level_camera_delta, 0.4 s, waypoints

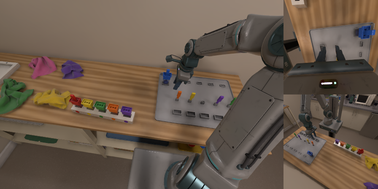R 182 531 476, -16 99 3, 18 0 98, 32. Base. Camera 1574, 0 79 61, 100 0 0

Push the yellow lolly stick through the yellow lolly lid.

R613517507500499500499 B500500500
